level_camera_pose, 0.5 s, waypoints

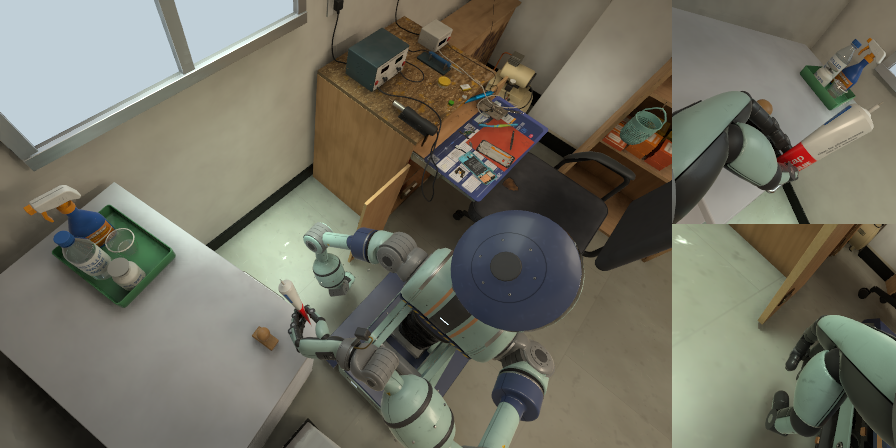R 176 1678 571, 0 100 -2, 56 1 83, 16, tips 17 25 107, 17 69 108, 6 43 74, -10 40 66. L -8 833 213, -31 41 86, 89 -21 41, 7, tips 15 -35 125, 21 -57 126, 4 -56 125, -13 -52 122. Camera 1785, 7 88 47, 100 -8 0
R544919393500600498556501583016t500500500i500500500m500500500r500500500 L498708303469541586589479541007t500500500i500500500m500500500r500500500

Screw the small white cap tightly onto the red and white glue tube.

R581936423500600499556501583016 L498708303469541586589480541000t502482494i499514494r501503499
